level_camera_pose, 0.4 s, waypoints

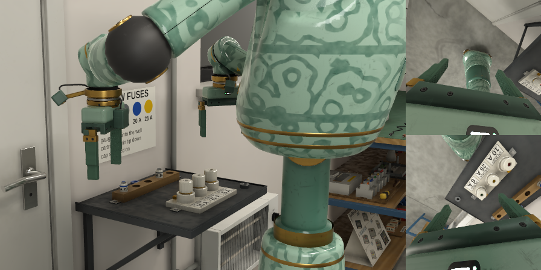R 61 284 1466, 0 100 1, -94 1 -34, 110. L -188 273 1040, 0 100 0, 20 0 98, 110. Base. Camera 1369, 0 20 98, 100 -1 0
R515571616500600501406501466110 L453568510500600500520500598110 B500500500

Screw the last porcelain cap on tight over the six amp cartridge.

done
